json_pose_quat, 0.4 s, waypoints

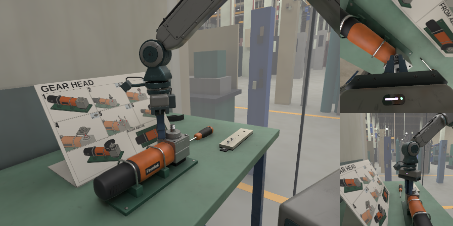R 497 277 104, 1 0 -100, 91 -42 1, 12. Base. Camera -14 522 313, 85 -46 -25, -49 -87 -6
{"arm": {"position": [0.497, 0.277, 0.104], "rotation": [0.004, 0.842, 0.539, 0.004], "gripper": 0.012}, "base": [0.000, 0.000, 0.000]}

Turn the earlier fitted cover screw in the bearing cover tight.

{"arm": {"position": [0.519, 0.276, 0.104], "rotation": [0.001, 0.842, 0.540, -0.001]}, "base": [-0.001, 0.000, 0.007]}
